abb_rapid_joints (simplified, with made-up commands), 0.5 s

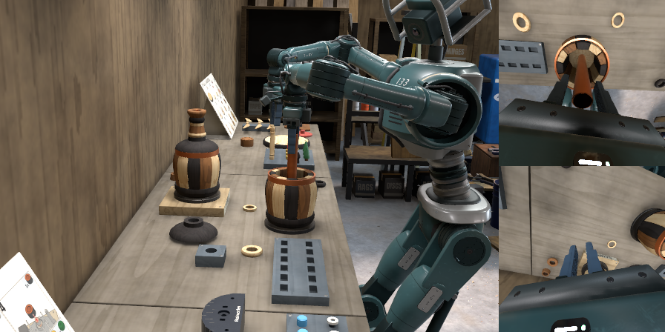R joints 119 52 -115 101 -74 83 13, 467 -266 252, 3 2 -100, -51 86 0, 17. L joints 106 21 -98 103 104 -85 -109, 405 28 238, 0 0 -100, -16 -99 0, 48. Torso joints 414. Base. Camera 416 1632 634, 7 -96 -27, -100 -8 2
T_ROB_R: MoveAbsJ [118.9,52.4,-115.4,100.8,-73.7,83.3,13.4], v10, fine, tool0;
T_ROB_R: g_MoveTo 16.9;
T_ROB_L: MoveAbsJ [105.9,20.8,-97.7,102.7,104.3,-84.7,-108.7], v10, fine, tool0;
T_ROB_L: g_MoveTo 47.8;
Set_torso [413.6];
Set_base [0.0,0.0,0.0];

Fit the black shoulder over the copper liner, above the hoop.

T_ROB_R: MoveAbsJ [119.0,52.5,-115.3,100.9,-73.6,83.5,13.4], v10, fine, tool0;
T_ROB_L: MoveAbsJ [107.8,20.8,-97.5,102.3,106.2,-85.2,-109.1], v30, fine, tool0;
T_ROB_L: g_MoveTo 50.2;
Set_torso [412.6];
Set_base [-0.2,-0.2,0.0];
